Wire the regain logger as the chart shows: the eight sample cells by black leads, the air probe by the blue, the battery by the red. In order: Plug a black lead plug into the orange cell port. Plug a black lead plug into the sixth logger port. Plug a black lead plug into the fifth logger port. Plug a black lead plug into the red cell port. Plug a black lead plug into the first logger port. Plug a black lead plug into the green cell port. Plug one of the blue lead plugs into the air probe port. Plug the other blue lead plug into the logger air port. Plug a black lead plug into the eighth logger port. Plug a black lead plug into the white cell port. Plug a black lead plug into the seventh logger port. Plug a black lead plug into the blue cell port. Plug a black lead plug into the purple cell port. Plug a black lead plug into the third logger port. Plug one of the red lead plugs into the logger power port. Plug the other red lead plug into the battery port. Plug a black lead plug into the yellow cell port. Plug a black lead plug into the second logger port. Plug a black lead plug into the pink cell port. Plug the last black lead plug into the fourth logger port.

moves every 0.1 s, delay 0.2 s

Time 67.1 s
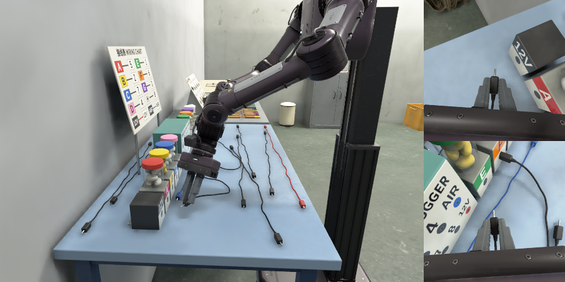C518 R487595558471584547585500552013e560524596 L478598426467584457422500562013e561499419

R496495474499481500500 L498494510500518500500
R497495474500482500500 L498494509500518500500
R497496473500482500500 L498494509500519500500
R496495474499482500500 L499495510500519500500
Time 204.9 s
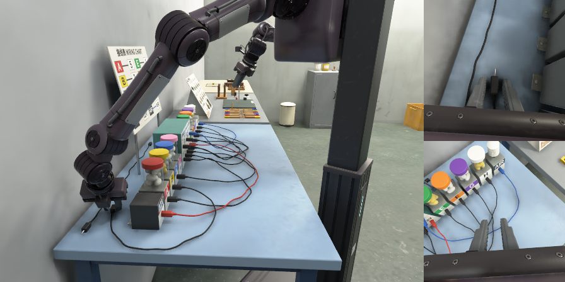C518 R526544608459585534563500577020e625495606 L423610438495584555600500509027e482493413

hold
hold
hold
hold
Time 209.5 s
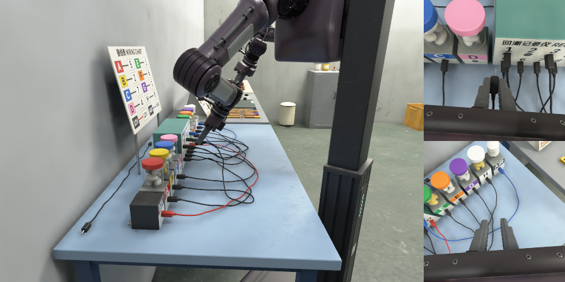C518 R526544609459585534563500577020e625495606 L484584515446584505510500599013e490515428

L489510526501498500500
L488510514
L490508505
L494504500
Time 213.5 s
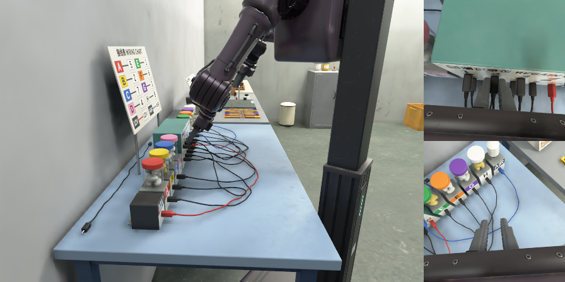C518 R526544609459585534563500577020e625495606 L472590528446584504507500600013e496524438

L501499499
hold
hold
hold
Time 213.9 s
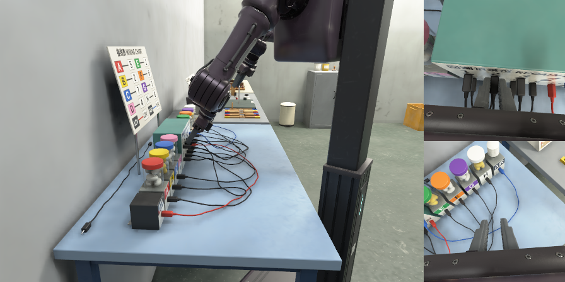C518 R526544609459585534563500577020e625495606 L472590528446584504507500600013e496524438

L500499499
hold
hold
hold
L501500499500500500514
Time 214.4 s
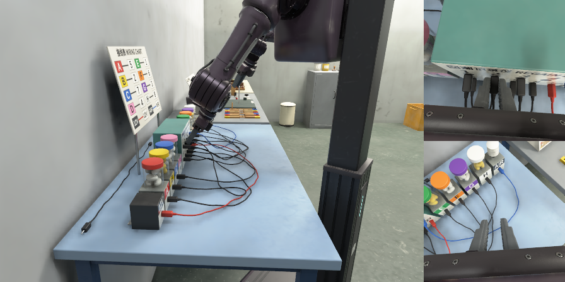C518 R526544609459585534563500577020e625495606 L472590528446584504507500600013e496524438

L501500499500500500512
hold
hold
L500499499
hold
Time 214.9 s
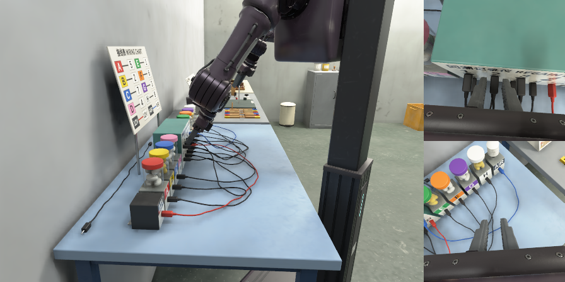C518 R526544609459585534563500577020e625495606 L472590528446584504507500600027e496524438

L502498499
L506493499
L509486497
L512477492500497500500
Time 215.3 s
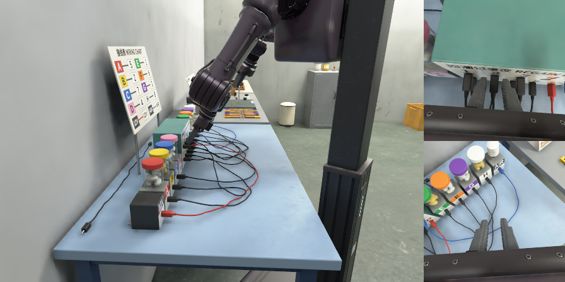C518 R526544609459585534563500577020e625495606 L473589528446584504507500600025e496523438

L512471485501495499503
L507469474501492499500
L500470465501488498500
L492474459501485497500
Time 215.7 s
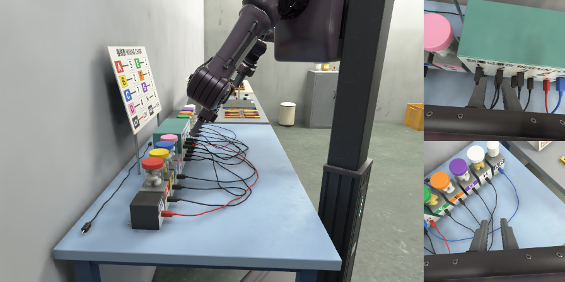C518 R526544609459585534563500577020e625495606 L477577522447585501499499600025e495521432

L486480456501484498500
L481485455502483499500e513493472
L476490454502483499500e516494474
L472494454502483499500e520498479
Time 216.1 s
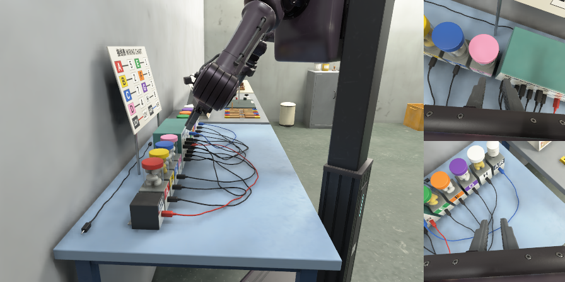C518 R526544609459585534563500577020e625495606 L471567503451587491476496597028e501518419

L470497454502483499500
L469499455501483500500
L468499455501483500500
L468499454502482500500
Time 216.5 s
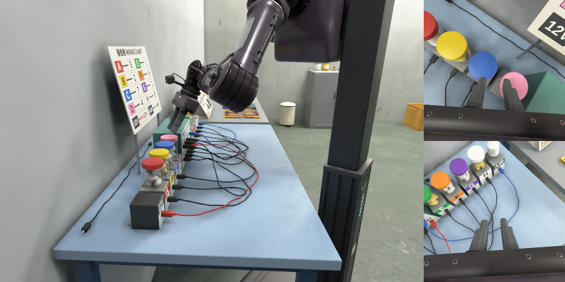C518 R526544608459585534563500577020e625495606 L458566484456588482452494587028e512519410

L469499454502482500500
L469499454501483500500
L469499454501483500500
L470500455502483501500e499508514
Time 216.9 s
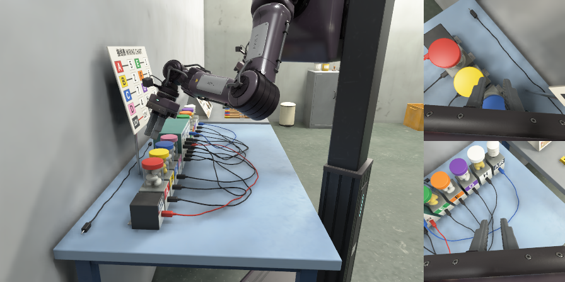C518 R526544609459585534563500577020e625495606 L444565464463589474430492571028e522524413

L470502456502482501500e494507515
L472506457501482501500e492508517
L474512460502483501500e490507518
L477520464502483501500
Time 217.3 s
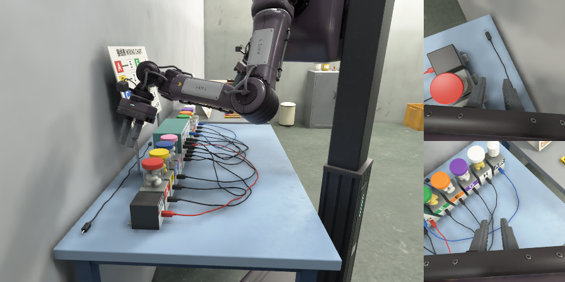C518 R526544609459585534563500577020e625495606 L430566444471590467414490550028e522528420

L480527467502483501500
L483535469501483501500
L486539473501484501500
L489538478501486502500
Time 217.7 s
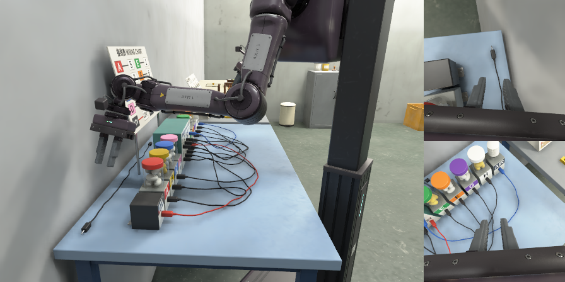C518 R526544608459585534563500577020e625495606 L420578429479591463404488525028e517531430

L491533482501488502500
L495523488501491501500
L497513494501495501500
L499506498
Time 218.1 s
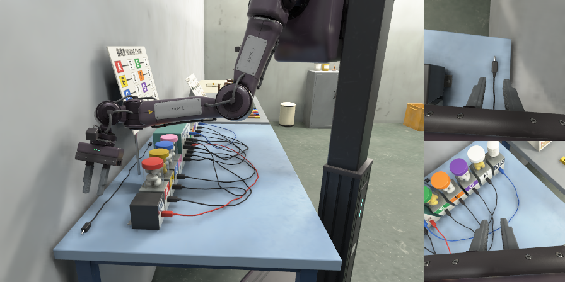C518 R526544608459585534563500577020e625495606 L416592421485591462401486506028e511532439

hold
hold
hold
hold
hold
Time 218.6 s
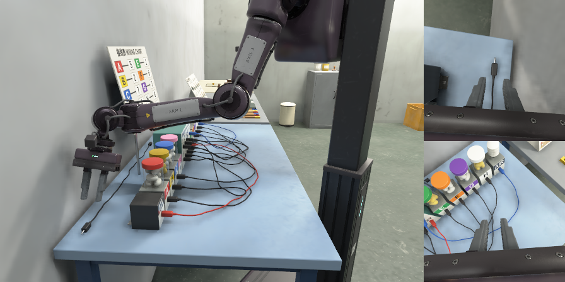C518 R526544608459585534563500577020e625495606 L415594420485591462401486505028e511532440

hold
L502499501
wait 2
L501500499
L500504497500500501500
L499510494500500503500
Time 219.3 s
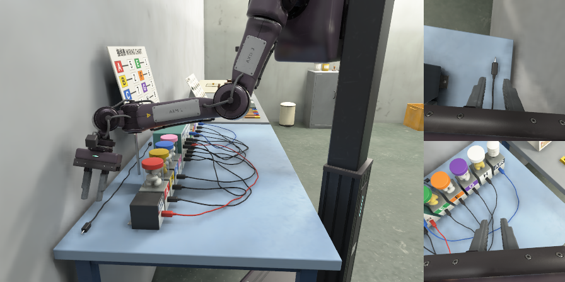C518 R526544608459585534563500577020e625495606 L416594420485591462401486505028e511532440

L499518490500500504500
L497524487500500504500
L496525488500501503500
L497521491500501502500
